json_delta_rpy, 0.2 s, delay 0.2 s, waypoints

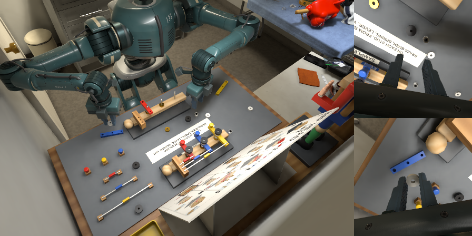R 298 -335 973, 0 0 -100, 61 79 0, 21. L 430 -11 1005, 0 0 -100, -31 95 0, 34. Base. Camera 857 -430 1699, -48 36 -80, 58 82 2

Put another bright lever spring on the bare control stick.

{"right": {"position": {"x": 3.8, "y": 95.5, "z": 28.2}, "rotation": {"roll": 0.1, "pitch": -0.1, "yaw": 24.0}, "grip": 0.00}, "left": {"position": {"x": 79.7, "y": 54.2, "z": -12.7}, "rotation": {"roll": 0.2, "pitch": -0.5, "yaw": 12.4}}, "base": {"forward": -0.6, "left": 0.1, "turn_left": 0.0}}
